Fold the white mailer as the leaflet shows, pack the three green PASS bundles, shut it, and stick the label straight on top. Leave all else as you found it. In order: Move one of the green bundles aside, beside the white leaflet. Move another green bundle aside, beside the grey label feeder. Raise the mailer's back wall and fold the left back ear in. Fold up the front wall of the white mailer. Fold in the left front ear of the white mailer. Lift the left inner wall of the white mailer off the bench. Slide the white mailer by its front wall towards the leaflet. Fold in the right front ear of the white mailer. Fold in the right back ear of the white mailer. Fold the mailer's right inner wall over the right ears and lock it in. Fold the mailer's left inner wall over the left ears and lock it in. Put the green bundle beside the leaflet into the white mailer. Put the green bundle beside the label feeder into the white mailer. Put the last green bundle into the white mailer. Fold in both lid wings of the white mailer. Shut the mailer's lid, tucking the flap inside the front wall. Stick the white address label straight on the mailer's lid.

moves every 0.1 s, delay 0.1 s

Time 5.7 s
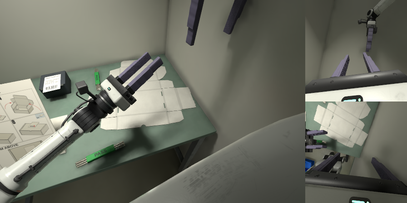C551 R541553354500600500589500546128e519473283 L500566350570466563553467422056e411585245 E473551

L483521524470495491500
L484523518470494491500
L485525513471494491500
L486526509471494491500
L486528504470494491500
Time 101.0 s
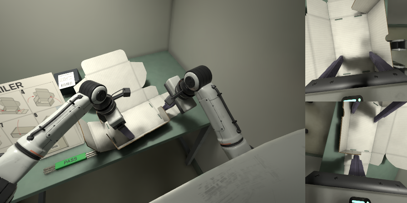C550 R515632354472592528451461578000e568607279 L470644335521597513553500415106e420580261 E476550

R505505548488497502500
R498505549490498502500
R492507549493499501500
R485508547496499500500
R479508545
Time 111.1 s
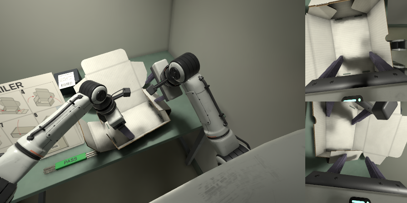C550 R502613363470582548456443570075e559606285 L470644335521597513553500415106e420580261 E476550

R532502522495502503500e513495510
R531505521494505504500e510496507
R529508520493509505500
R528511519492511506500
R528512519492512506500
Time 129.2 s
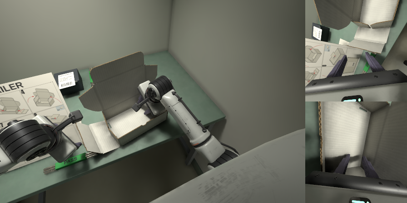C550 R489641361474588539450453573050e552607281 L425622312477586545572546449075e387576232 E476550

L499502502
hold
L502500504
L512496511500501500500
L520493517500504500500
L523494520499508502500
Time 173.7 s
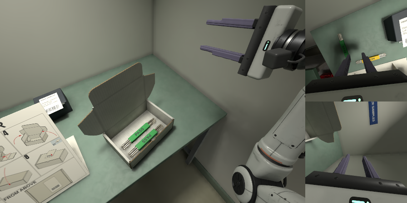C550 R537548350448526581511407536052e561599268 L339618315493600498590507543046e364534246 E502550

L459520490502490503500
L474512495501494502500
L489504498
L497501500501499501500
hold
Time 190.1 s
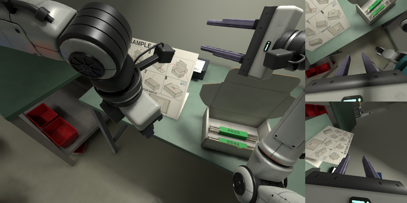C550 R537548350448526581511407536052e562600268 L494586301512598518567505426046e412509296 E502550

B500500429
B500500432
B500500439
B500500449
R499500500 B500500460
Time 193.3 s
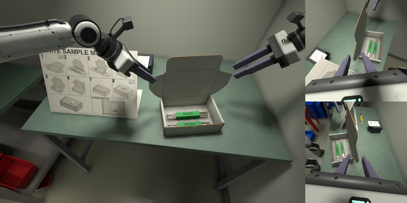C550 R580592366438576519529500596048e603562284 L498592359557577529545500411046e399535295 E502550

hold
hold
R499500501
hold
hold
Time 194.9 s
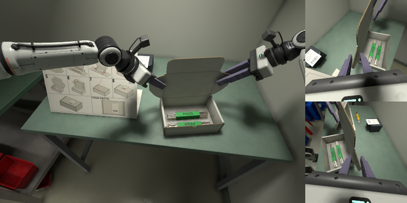C550 R569604366439574528541500591035e600577275 L509604361556575536555500416028e408538300 E502550

R497502496501513503500 L504501496502488498495
R497502497502515503495 L504501496502485497500
R497503498502517503500 L504500498502484497495
R497503499503518504495 L504500498503483497500e509511503
R496504499504517504500 L504500499503482497495
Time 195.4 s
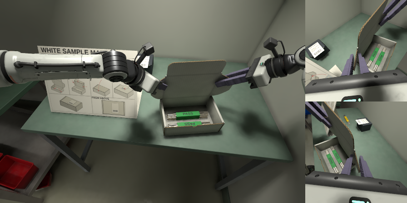C550 R568604364446570547565499576022e602589262 L510604360547571553574501433019e410542300 E502550

R496504500505517504495 L504501499502482498500
R496505501505517505500 L503500501502482498500
R497504501506517505497 L503501500502482499500
R497503501506517504500 L503501500503482499500
R498503501506517504500 L503501500503482499500
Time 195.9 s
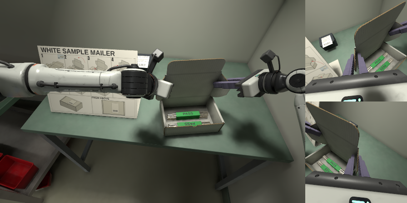C550 R567605364458561567584499554015e598597251 L512604359531567568591500458014e418547302 E502550

R498503501507517503500 L503501501502482499500e530507505
R498503501507517503500 L502501501502482500500
R497503502507517502500 L502500502502482500500
R497503501508517501500e458516483 L502500502502482500500
R497503500508516501500 L502501501503482500500
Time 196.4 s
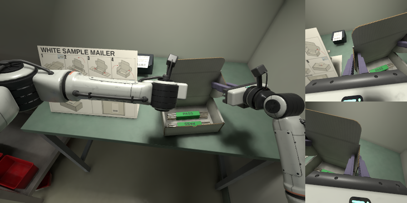C550 R566606364482548586598499521015e580609238 L513604360505563578600500494015e437553305 E502550

R498503500507515502495 L502501500503484500495
R499503500504510501500 L501501500501490500500
L499501500
R500502501 L498501500
R500501501499499500497 L498501500
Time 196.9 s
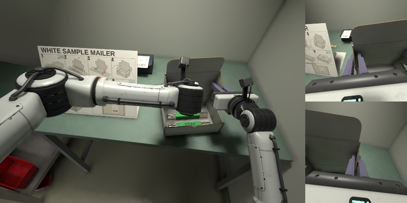C550 R566607364498540592600500502010e568612234 L513604359489560579599500513011e446555304 E502550

R501501501 L499501500500500500497
R499501500501499500497 L499501499501500501500
R499502497506500500500 L501502495505501501497
R499503494510500501500 L501503492510501501500
R499504493512499501500 L502504490512500501500e507505498
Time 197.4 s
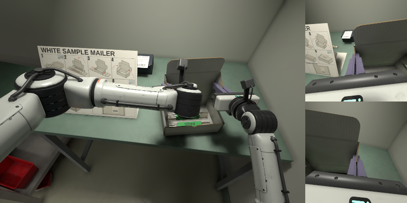C550 R567607363498537593600500502002e568612231 L512604359489557582599500514003e445556304 E502550

R499504492513499501500 L502504490512500501505
R499505493513499501505 L502504490512500502500
R499505493512500501500 L502505491512500502500
R499505493512500501500 L502505491512501501500
R499506494512499501500 L502505492512501501500
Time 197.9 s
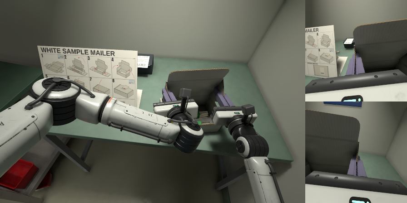C550 R567609359497512599600502503002e569612218 L513606353488535593599498514002e450561302 E502550

R499506494512499500500 L502506492512500502500
R499506494511500501500 L502505492512500502500
R499504496506500500500 L502503495507501501500
hold
hold
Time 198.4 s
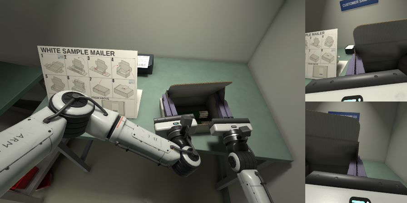C550 R567611355497491600600503503003e571611213 L513608349488514598599497513003e455567298 E502550

L501500499501500500514
hold
hold
L501500500500501501500
hold
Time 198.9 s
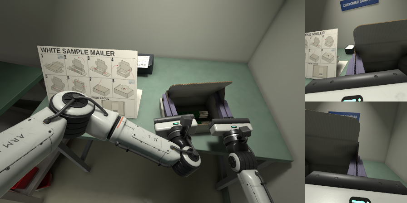C550 R567611355497491600600503503003e572611213 L513608349487514598599497513003e455567298 E502550

R499502500 L500501500
R499502500500500500500 L500501500500500500515
hold
L499500499499500500500
L499498495493502502500e493489506
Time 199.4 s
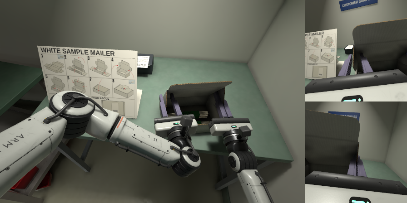C550 R567611355497491600600503503003e571611213 L513608349488515598599498512032e455567298 E502550

L498495490487505503504
L498494487484507503500
L498494486483507503500
L498490487481505503500
L498486488480504504500e483480507
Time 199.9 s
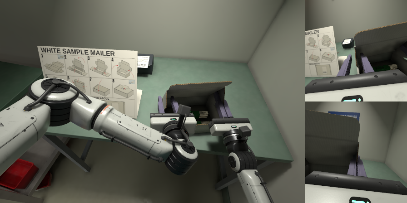C550 R567611355497491600600503503003e571611213 L513605343497540592600505501036e444558303 E502550

L497482488479505505500e485476507
L495480489479505505500
L492480492481506506500
L488482496484508508503
L484485499487509509500
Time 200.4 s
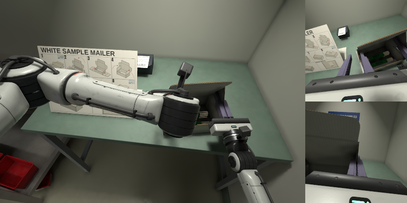C550 R567611355497491600600503503003e571611213 L510595337500571570598513487036e435547306 E502550

L481486503489510510505
L480486505490512510500
L481486505491512510500
L486486505491513509500
L493486507491515509503
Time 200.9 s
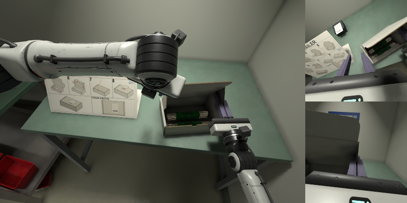C550 R567611355497491600600503503003e571611213 L501587338499583556590525465041e427539305 E502550

L501486509492517508500
L507486510492518507500
L514486511493519506500
L521486512493521505503
L528486513493523504500
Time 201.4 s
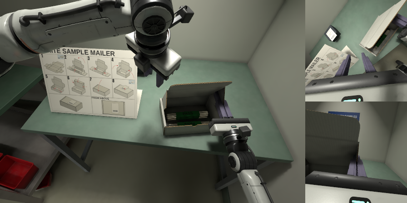C550 R567611355497491600600503503003e571611213 L503579344504591540567528431047e429531306 E502550

L533487514493524502500
L536487515493525502500
L537486516494525502503
L536487515494523502500
L531488514495521502500
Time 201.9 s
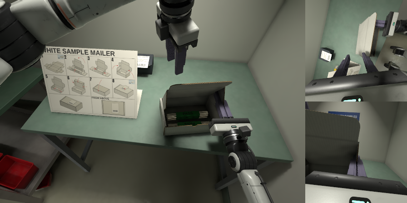C550 R567611355497491600600503503003e571611213 L520572351513596524531519407050e445527306 E502550

L520492509497514501500
L509497504500506500500
L502500502501502499500
L500500502
hold
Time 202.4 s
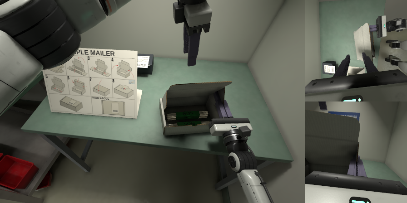C550 R567611355497491600600503503003e571611213 L530569355516598515509514401050e460523303 E502550

hold
L499513500
L499525500e493511504
L500529499
L501525496500500500482
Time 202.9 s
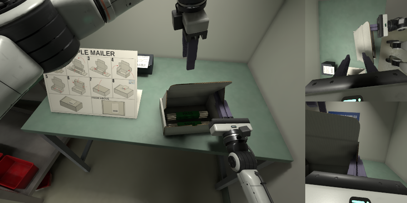C550 R567611355497491600600503503003e571611213 L530576355516597516509514401050e458528304 E502550

L500518490
L501511484500500500466
L502508481
L501508480499500500460
L501508481499500500465
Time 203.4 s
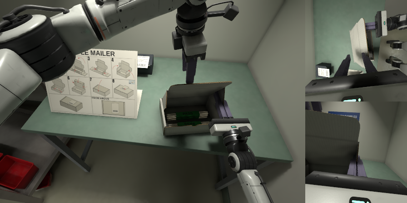C550 R567611355497491600600503503003e571611213 L531583349516597516509514401035e454532305 E502550

L501509483499500500505
L501512488497500500500
L501516494494500500535
L501519498493501500500
L501521500493501499518
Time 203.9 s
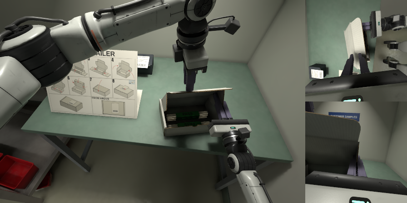C550 R567612355497490599600504504003e572611213 L531589342516598512510511401031e452536306 E502550

L500521505494500499500
L501519505495500500500
L502515507497500500497
L504512507499500500494
L506510505
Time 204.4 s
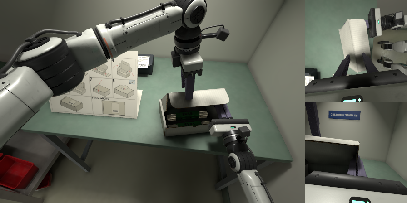C550 R567612355496492600600503504003e572611213 L531597343517599500508499400050e456540305 E502550

L507509504501499500493
L505508503504499500500
L504507503508500500495e490501501
L502507502511500500500
L501506502513500500494
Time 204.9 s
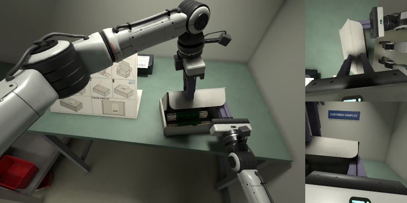C550 R567612355497492600600503504003e572611213 L534600344516599506509505400036e456541305 E502550

L501506501514500501500
L501506500513500501500
L501505500508500500500
hold
hold
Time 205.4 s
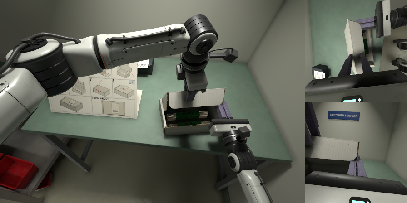C550 R567612355497492600600503504003e572611213 L534601344515595526509525404031e452541305 E502550

R501498500500500499510
R502498501500500499517
R504498501
R505499498
R501501485
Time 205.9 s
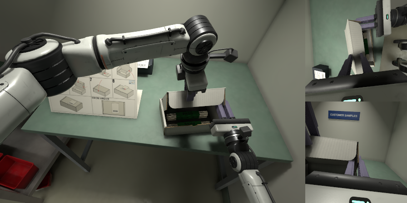C550 R568612355496491600600502504019e573611213 L534601344515595526509525404032e452541305 E502550

R503503470
R505503461
R508502460
R514501459
R518499461 L500505502501500500500
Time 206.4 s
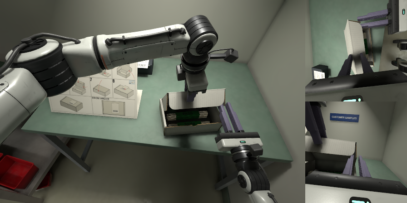C550 R571612340497491600600502503020e575607198 L534601343515596526509524403032e452541306 E502550

R512499476 L500507500504500501500
R504500493 L500510497507500501500
L500511496508500501500
L500511495508499500500
L500511495509499500500
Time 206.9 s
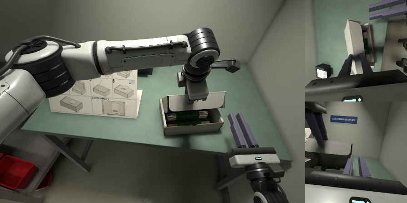C550 R576611329497492600600502504020e579601188 L534604341514592536509535407031e451543306 E502550

L500512495510500501500e501501500
L501512496510500501500
L500512496510500501500
L500512496510500501500
L500512496510500502497
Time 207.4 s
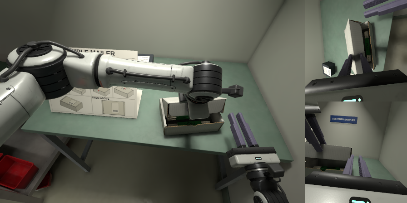C550 R575611329497491600600502503020e579601188 L535608338513585551509550414031e451543305 E502550

L500512497510500502500
L500513497510500501500
L500513497510500501500
L500512498510500501500
L500512499509500501500
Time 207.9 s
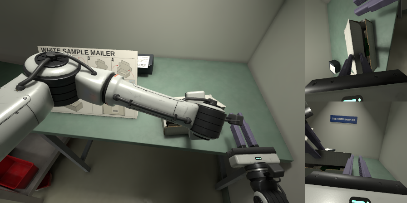C550 R575611329497492600600502503020e579601188 L535614334511574566508566425030e456547304 E502550

L500512499509500502500
L500512500509499502500
L500510500508499501500
L500506501505500501500
hold
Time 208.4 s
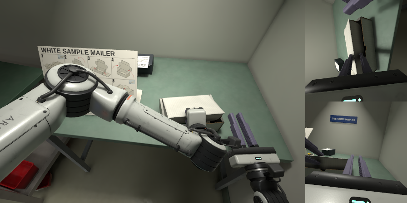C550 R575611329497492600600502503020e579601188 L535620333509562578507578437029e461552302 E502550

hold
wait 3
R501501500
hold
hold
hold
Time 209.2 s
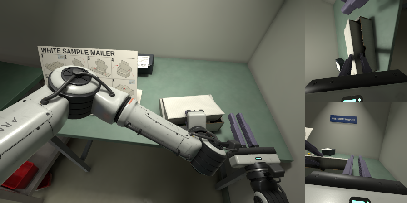C550 R576611329497492600600502503020e579601188 L535620332509561579506579439029e462553301 E502550

L497501502495500499500
L495502502491500499503e487494505
L493502503489500499500e484491506
L492501503489500499507
L493501502488499499500
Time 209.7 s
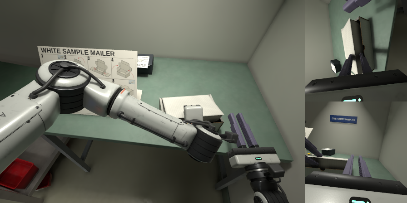C550 R576611329497492600600502503020e579601188 L534620332511571570507570429029e458551303 E502550

R500500500 L495502501486499499507
L497502500485500499500
L500500497484500499505
L500501495483500499500
L501501495484500498504
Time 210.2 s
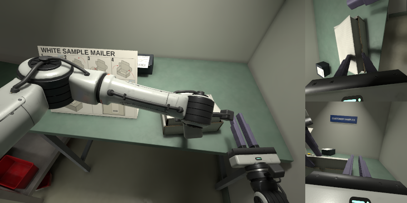C550 R576611329497492600600502503020e579601188 L532621331513589545509544411047e450549305 E502550

L501504495486500498500
L501505495488500499503
L501506495489500499500
L501506495489500499500
L501506496491500499500
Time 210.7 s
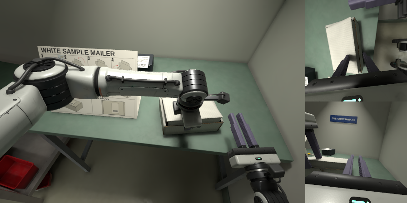C550 R576611329497492600600502503020e579601188 L532623329515596523510522403055e448551304 E502550

L501507497493500499500
L500508498495500499500
L500508499496500499500
L500508499497500500500
L500508499497500500500
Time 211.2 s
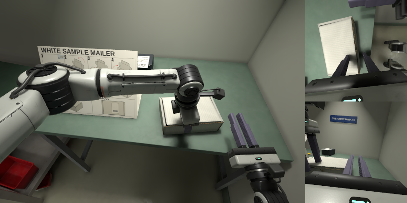C550 R576611329497492600600502503020e579601188 L533626328516598514510513401055e448554304 E502550

hold
hold
hold
R495499504496498509500 L500487500
R489499508491497518500 L499474499e498484504
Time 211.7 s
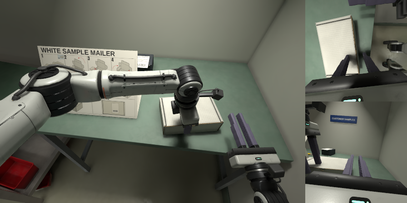C550 R575611329496494600600508505020e580601188 L533626327516598512510511401055e448554304 E502550

R487498509489496521500 L495470498499500499500
R486498509489496522500 L489472493499501498491
R486498509489496521500 L480477487498502496500
R487498508489496521503 L471481480497503495482
R487497508489496521500 L466484477497503494500
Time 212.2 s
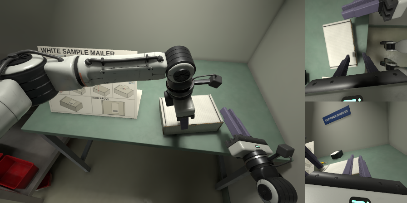C550 R568610334488511599587548505020e581603193 L524612322522597509508508401037e435548305 E502550

R486497508489496521500 L465485475497504494491
R486497509490496521500 L464485474496504494500
R486497509490496521500 L463485474496504494491e449497485
R486497508489496520500 L463485475496504494500
R486496507489496520500e497507520 L466485476497504494500
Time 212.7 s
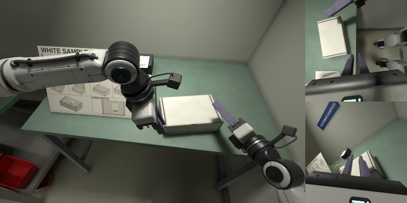C550 R560608339473523593561579498023e581606202 L504602308534594502501502400019e407547298 E502550

R486496508489496521500 L479491485498502496500
R486496508489496521500
R487496508489496521500
R487496508490497521500
R486495507490497521500
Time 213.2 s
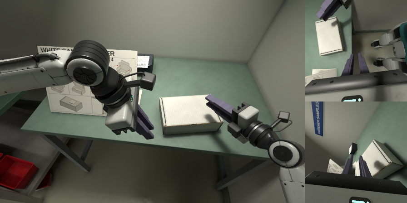C550 R553606343457527586529594484023e581609211 L498600304538593500499500400019e399547294 E502550

R486495507489496520500 L499500500
R486495508489496520500
R487495507490496519500
R492497504494497512500
hold
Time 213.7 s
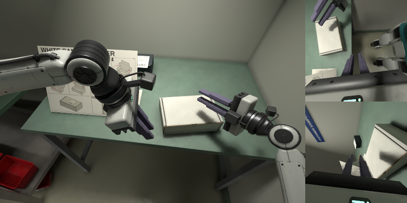C550 R545603347441524577494594466023e580610223 L498600304537593500499500400019e399547294 E502550

R500500500
hold
B501500501
B509500504
B524500510
B539501516
